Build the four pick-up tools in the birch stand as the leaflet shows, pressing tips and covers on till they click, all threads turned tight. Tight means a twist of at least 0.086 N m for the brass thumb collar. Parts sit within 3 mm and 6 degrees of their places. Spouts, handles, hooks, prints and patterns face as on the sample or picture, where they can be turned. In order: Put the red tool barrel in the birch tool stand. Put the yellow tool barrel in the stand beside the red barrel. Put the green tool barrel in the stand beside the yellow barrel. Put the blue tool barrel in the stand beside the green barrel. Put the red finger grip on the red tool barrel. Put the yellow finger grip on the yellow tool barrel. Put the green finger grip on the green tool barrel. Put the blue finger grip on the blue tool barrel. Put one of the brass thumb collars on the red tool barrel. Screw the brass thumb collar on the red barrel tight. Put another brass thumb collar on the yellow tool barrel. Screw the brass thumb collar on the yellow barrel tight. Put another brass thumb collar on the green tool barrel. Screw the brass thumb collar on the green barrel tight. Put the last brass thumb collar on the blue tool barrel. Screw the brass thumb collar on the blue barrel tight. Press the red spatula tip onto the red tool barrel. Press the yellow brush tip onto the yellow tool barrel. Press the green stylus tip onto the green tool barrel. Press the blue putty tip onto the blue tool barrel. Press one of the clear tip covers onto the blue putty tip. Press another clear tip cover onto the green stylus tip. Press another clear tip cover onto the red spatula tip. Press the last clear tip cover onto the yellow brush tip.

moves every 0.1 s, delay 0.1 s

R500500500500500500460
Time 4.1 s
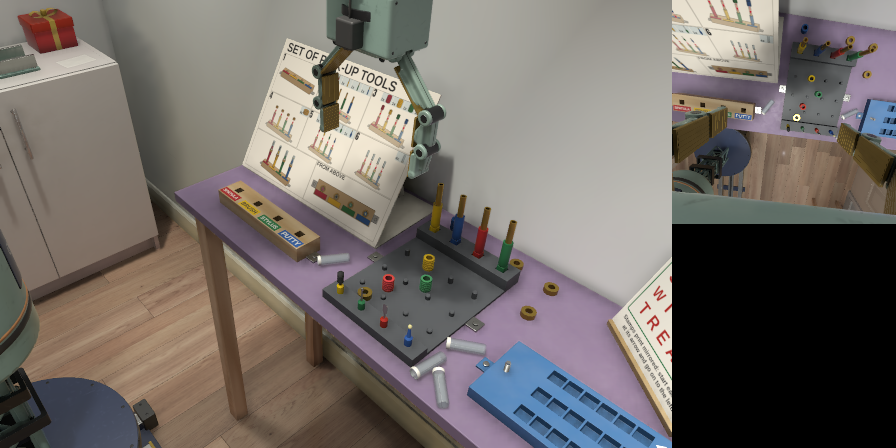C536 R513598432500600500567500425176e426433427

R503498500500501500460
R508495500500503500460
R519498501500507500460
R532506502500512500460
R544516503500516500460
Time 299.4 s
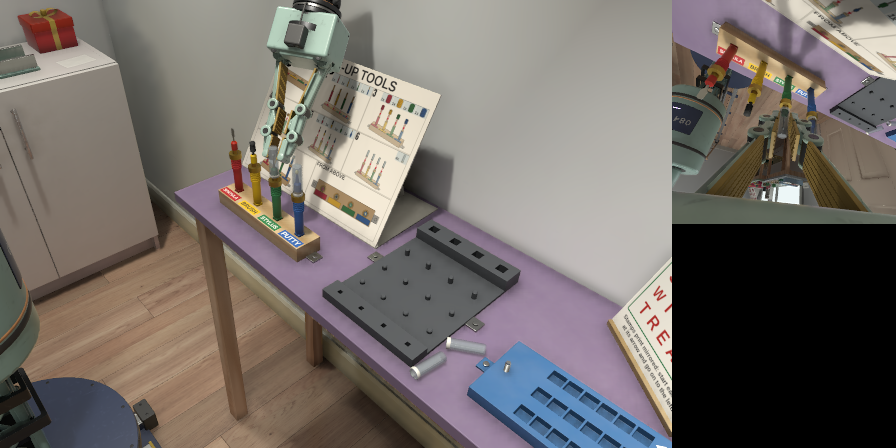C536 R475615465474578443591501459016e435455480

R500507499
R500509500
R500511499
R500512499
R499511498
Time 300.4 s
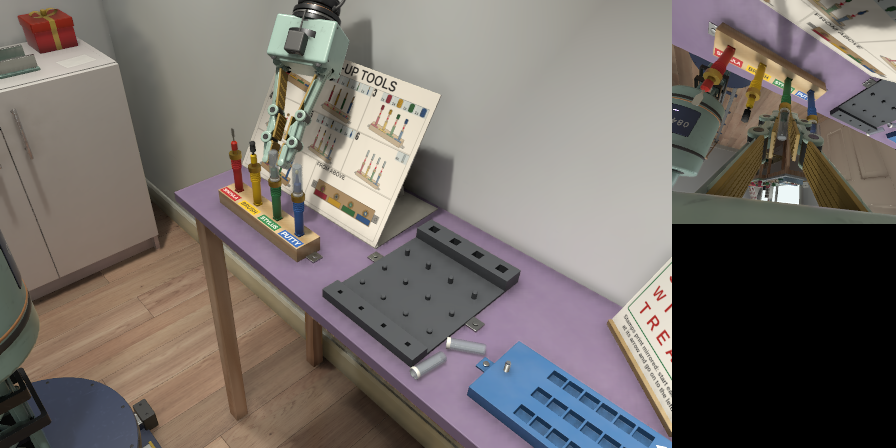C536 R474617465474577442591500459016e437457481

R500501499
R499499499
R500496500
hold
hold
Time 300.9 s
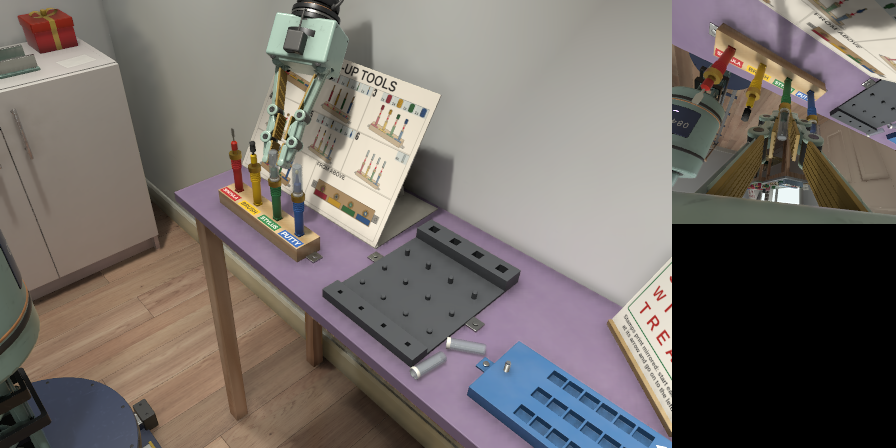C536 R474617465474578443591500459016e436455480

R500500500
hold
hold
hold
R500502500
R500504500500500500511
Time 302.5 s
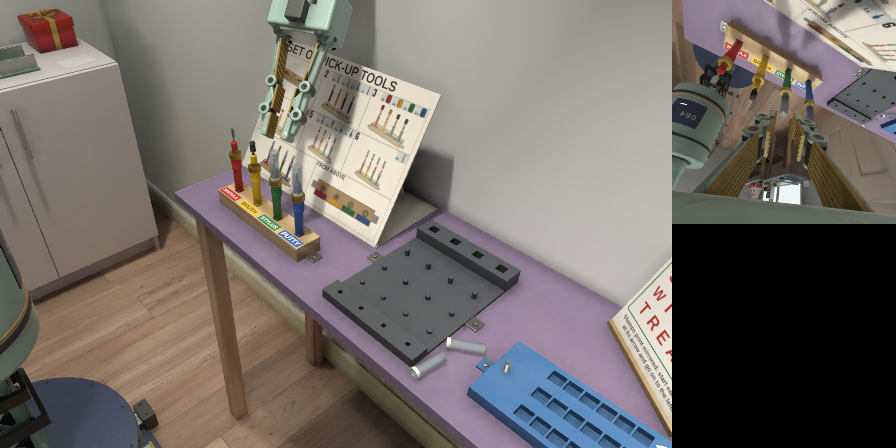C536 R476602466474578444591500458028e430449477

R511469484499509500500
R513489475498512501500
R517507464498515500500
R520519456498518500500
R523525452499519499500
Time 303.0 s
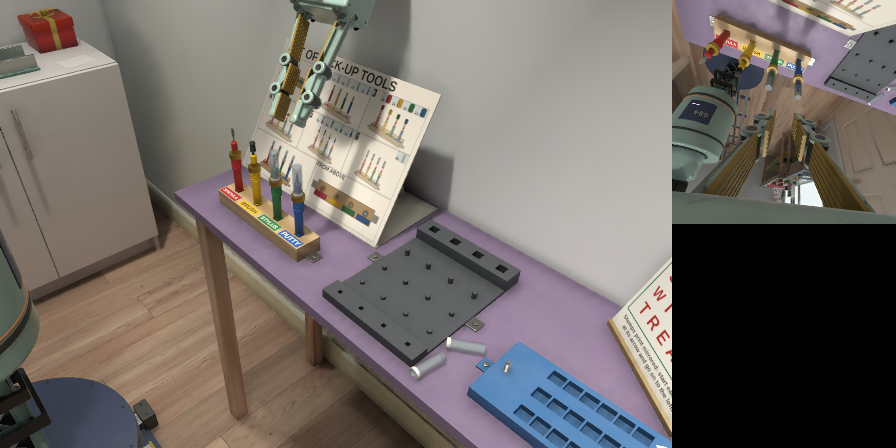C536 R483593455464578449581498441031e431445466

R525526452499519499500
R525524455499519499500
R528525455499519498500
R531526457499519498500
R532525458499518499500
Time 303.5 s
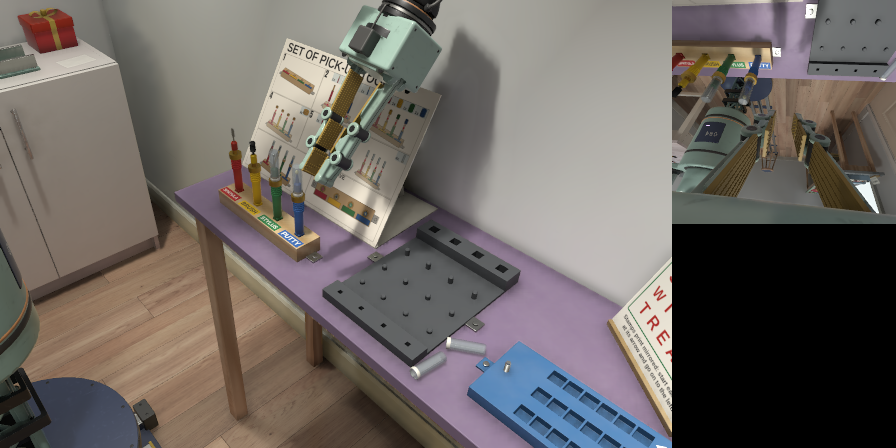C536 R495605433450578463557498418031e451459447

R534526460499518499500
R534526461499517499500
R536526463500517499500
R538526464500517499500
R540526466500517499500
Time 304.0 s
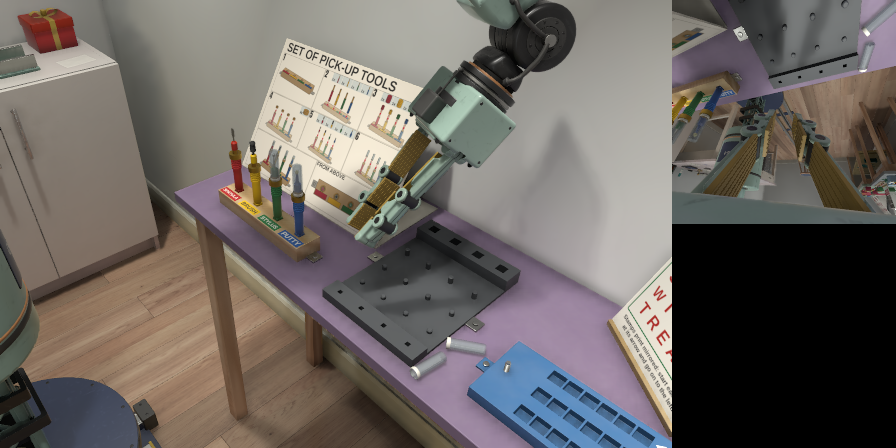C536 R514619410439578483524498403031e469480425

R541526469500516499500
R542525471501516499500
R542524473501515500500
R539522476500513500500
R535521481500511500500
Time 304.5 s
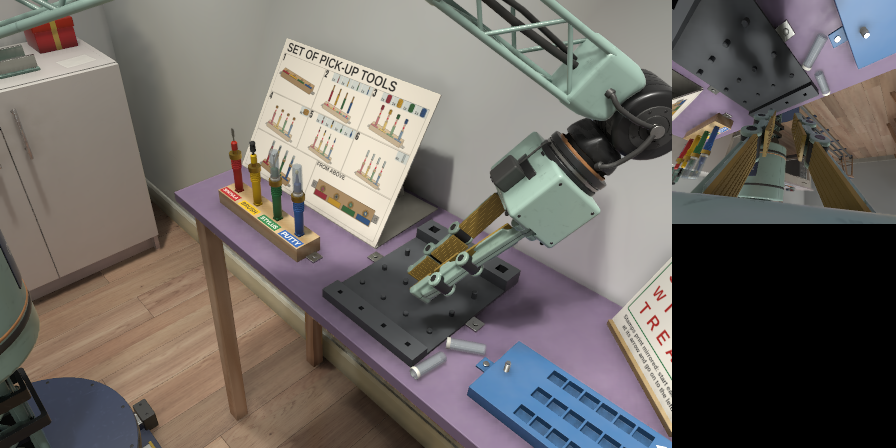C536 R536631394436577503494499400031e483511406

R531518484500510499500
R527518487501509499500
R522517489501507500500
R518516492501505500500
R512515496500503500500
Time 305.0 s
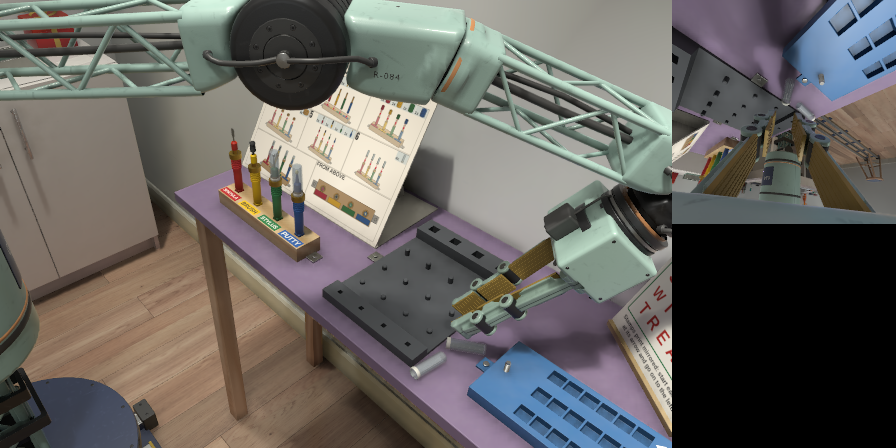C536 R550640386437577514478500402031e489544395

R505512499500502500500
hold
R501502500
hold
hold
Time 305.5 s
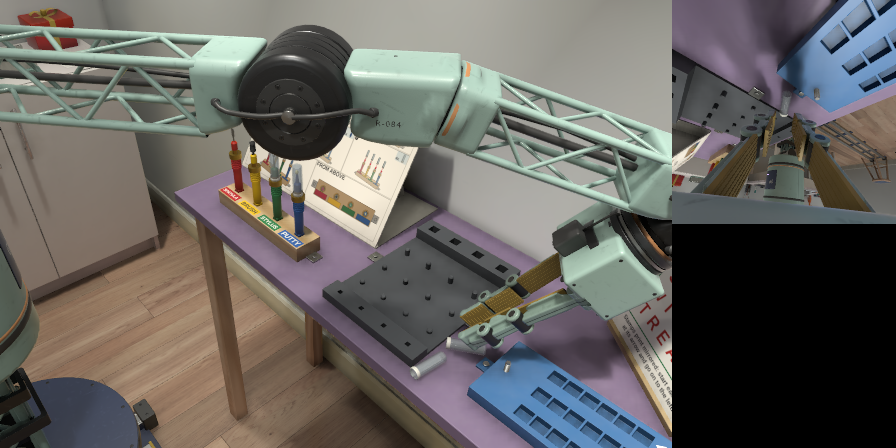C536 R552643386438577516476500403031e490558393

R500505501
R500511501
R500515501
R499514500500499500500
R500511500
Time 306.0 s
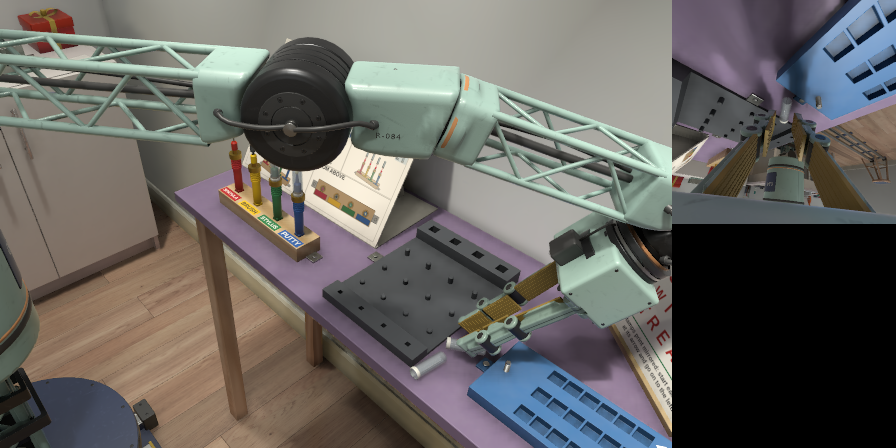C536 R552648386438577516476500403031e490561393

R500509500
R501505500
hold
hold
R500500500500500500469
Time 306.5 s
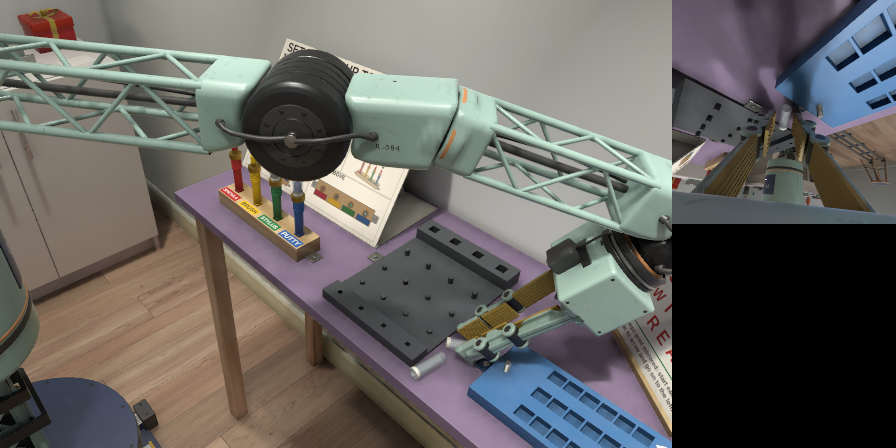C536 R552651386438577515477500403031e491565393

hold
hold
hold
hold
hold
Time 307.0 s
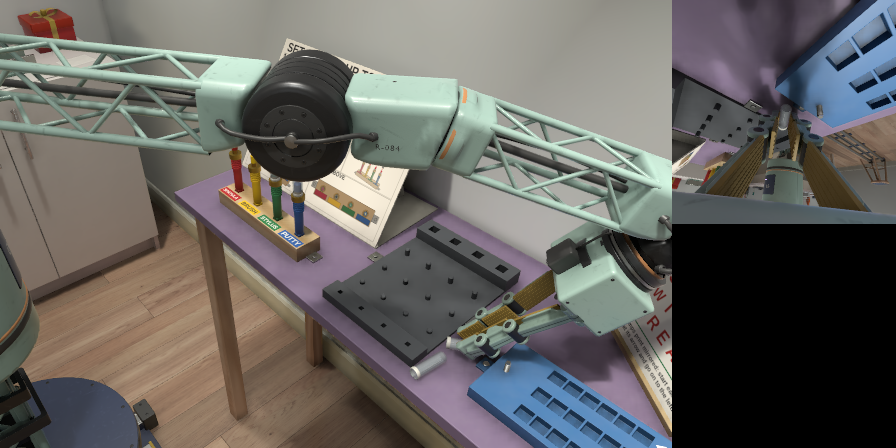C536 R552651386438577515477500403016e491565393

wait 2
R499492501
R498484502
R496480504498501498500
R494482507497502497500
R493482509497502496500
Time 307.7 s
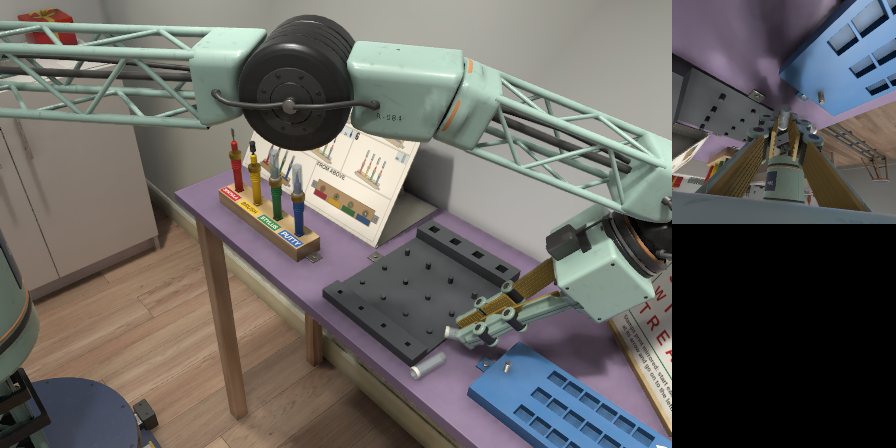C536 R551645387438577515476499403016e490555394

R493482509497502495500
R492481509496503495500
R488480512495503494500
R485480516495504494500
R483479518494504493500
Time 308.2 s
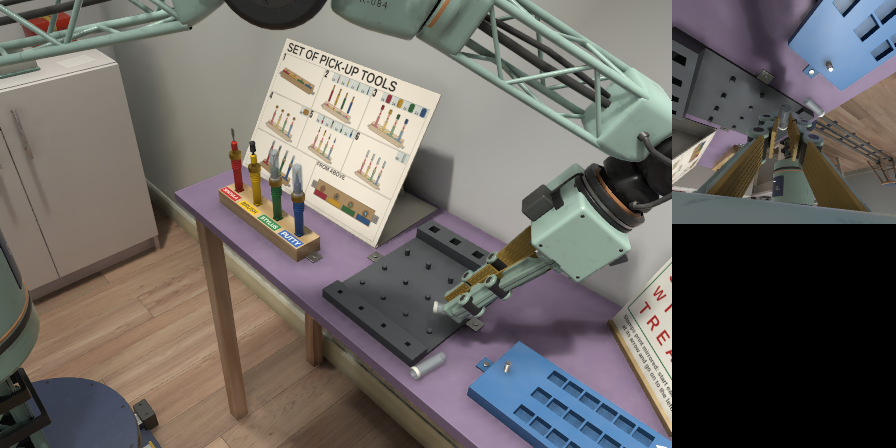C536 R545637393444582512471494405016e486524398

R483479518494504493500
R480478521493505492500
R479478523493506492500
R476476525492506491500
R475476526491506491500
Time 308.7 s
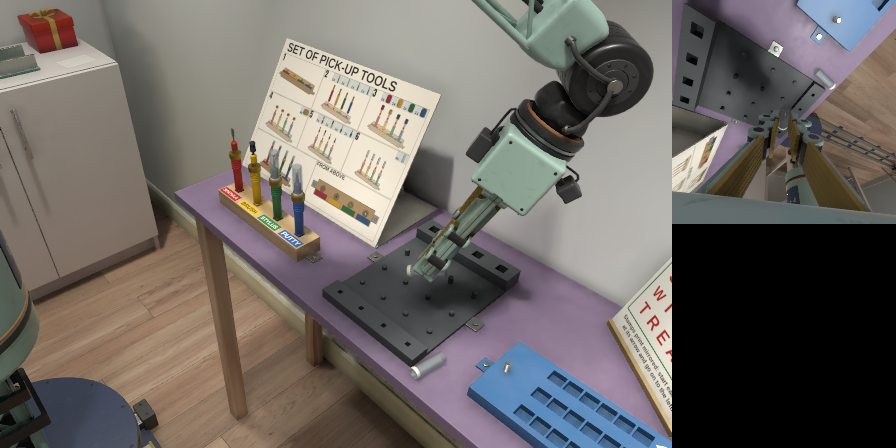C536 R535626404457590506461488409016e474489407

R472475529490506490500
R470475532490507490500
R467474534489508490500
R466475535489508489500
R465476536489508489500
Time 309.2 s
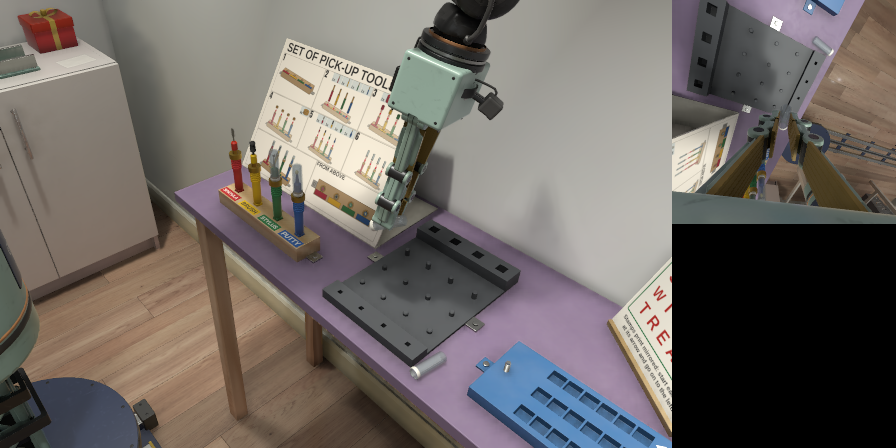C536 R519614419476597493446481418016e452457422

R465477537489509489500
R464478537489509489500
R463480538488509490500
R463482538488509490500
R463485539488509490500
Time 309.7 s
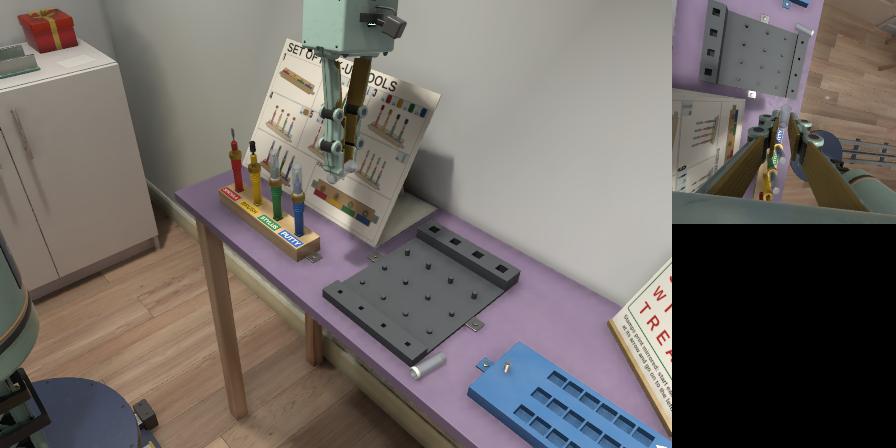C536 R502603437494597477431479431016e427435441

R462487538489508489500
R464489537489508489500
R465491536489509490500
R465494536490509491500
R464495536490509491500
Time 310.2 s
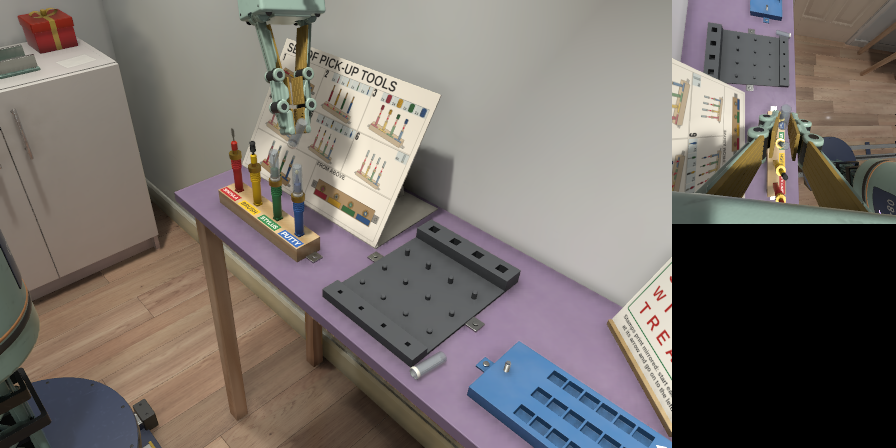C536 R481596458511589455417484447016e409428461

R464497536490508491500
R465499536490508491500
R465502535490509491500
R466504534490509491500
R470506531491508492500
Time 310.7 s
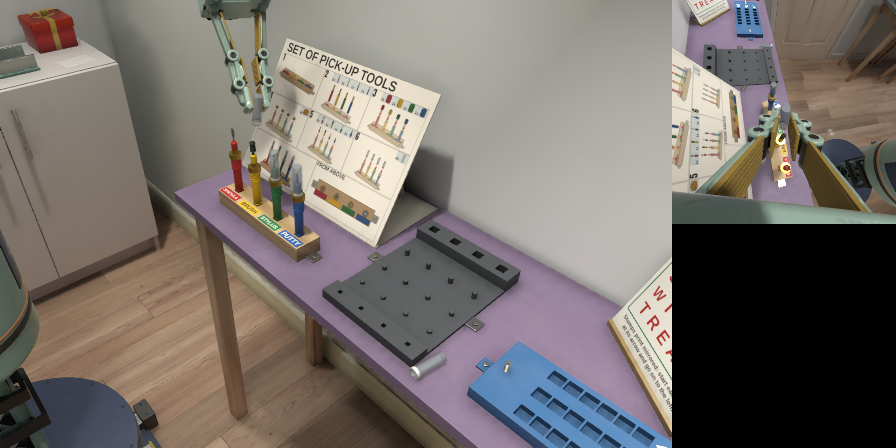C536 R462595477520576438408493461016e399431483

R475507526492506494500
R479509520494505496500
R482513517495505497500
R487515513497504497500
R493514508498502498500
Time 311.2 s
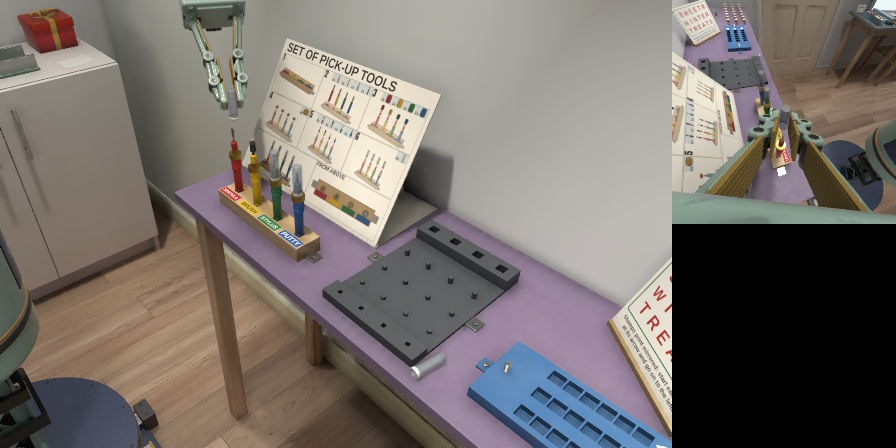C536 R450600489522565428405499470016e396440503

R497510502
R499505501
hold
hold
hold
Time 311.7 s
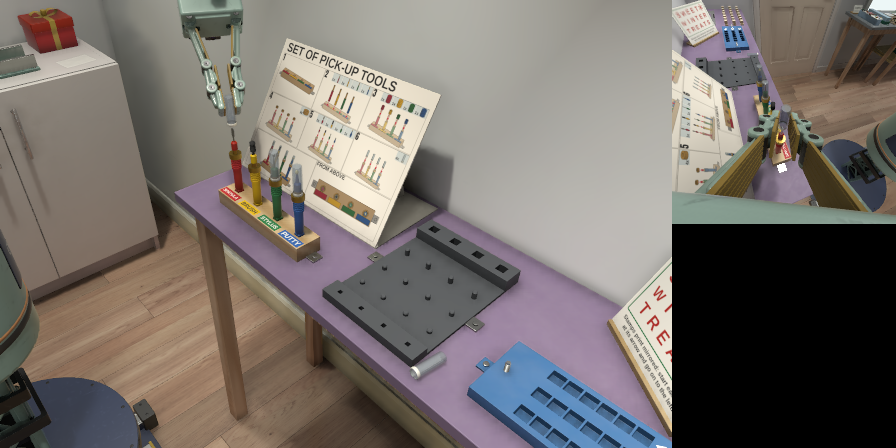C536 R449603490522564427404500471016e397444509

R500505499500501500500
R500510500
R500516500500500500500
R500519500
R500522500
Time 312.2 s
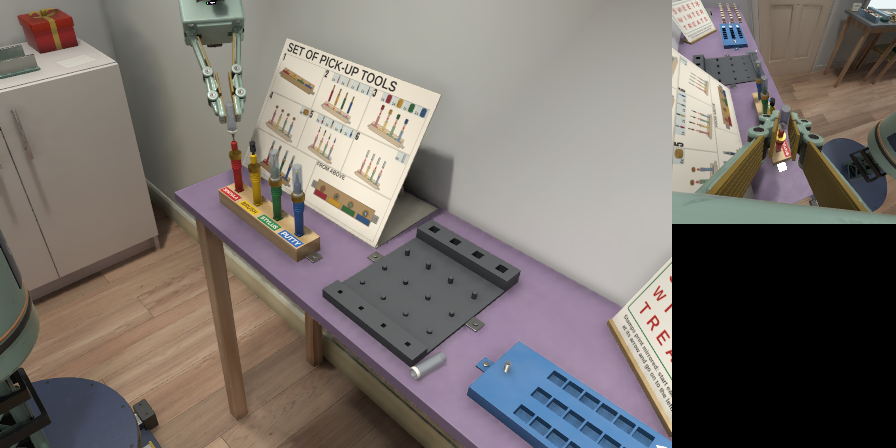C536 R449607490521564426404500472016e399447511

R500522500
R500518500
R500512500
R500509500
R500507500
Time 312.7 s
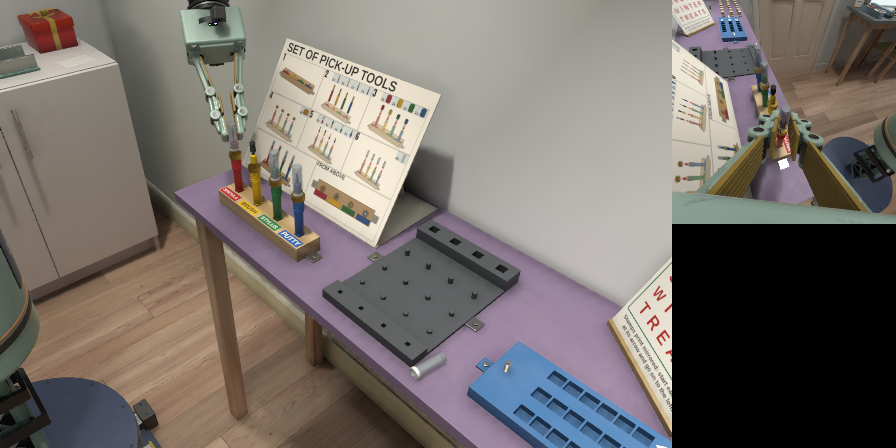C536 R449617490522564426404500472016e403454516

R501507499
R501508500
R501510499
R500511499
hold
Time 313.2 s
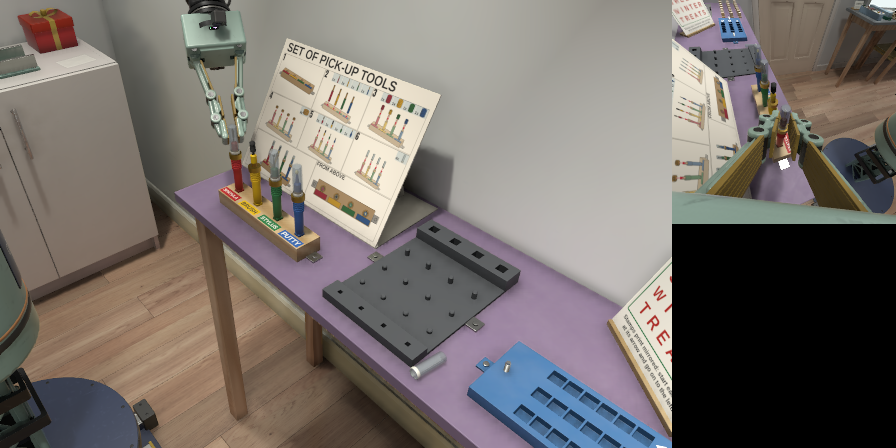C536 R449618490522563426404500472016e404456518

hold
hold
hold
R501504499
R501501500
R500499500
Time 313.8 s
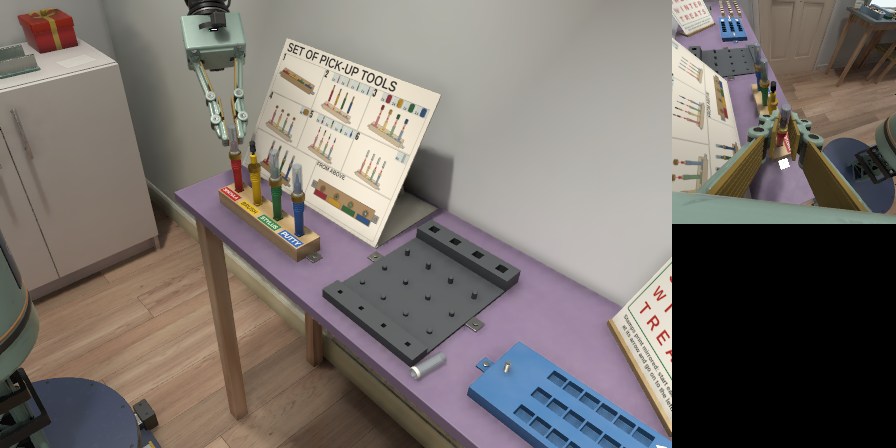C536 R449619490522563426404500472016e404456518

R500497500
R500496500
hold
hold
hold
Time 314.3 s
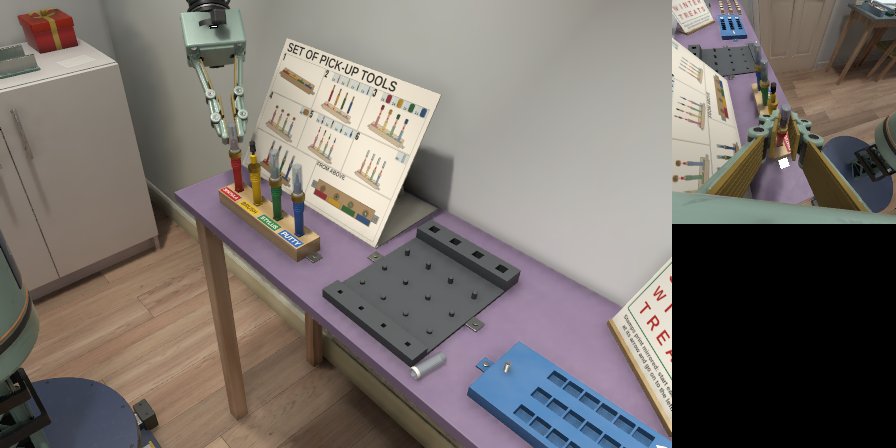C536 R449618490522565427404500472016e403454516

R500502500
R500504500500500500511
hold
hold
hold
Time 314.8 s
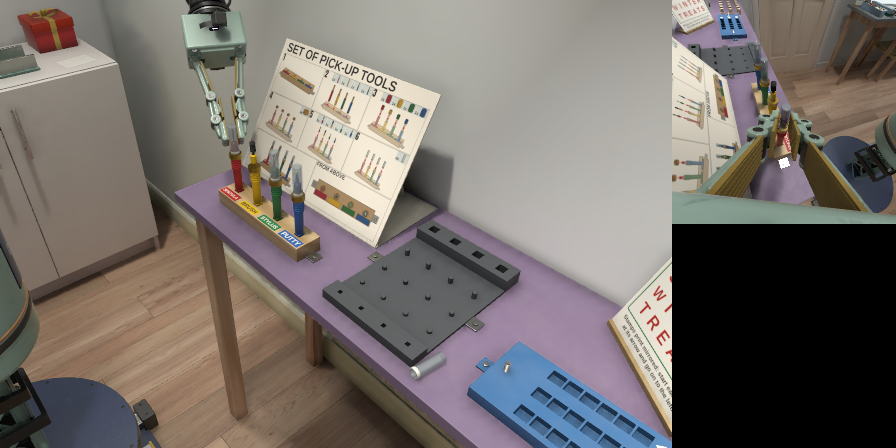C536 R449619490522564427404500472018e404455517

R499499501
R499493504
R498484506
R499473507501500500500
R501466504502499501540
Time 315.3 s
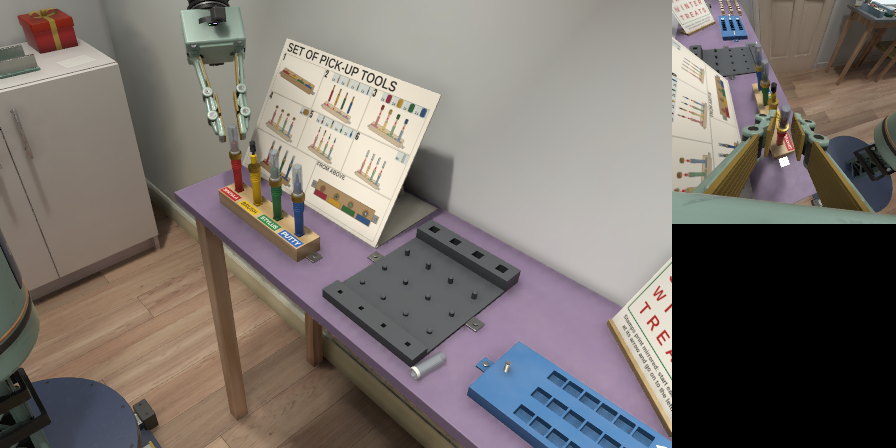C536 R449616491522564427404500472028e402453516

R507471492504499502540
R515482477505499503540
R524493463506498504540
R531499457507497504500
R533502454509497504500
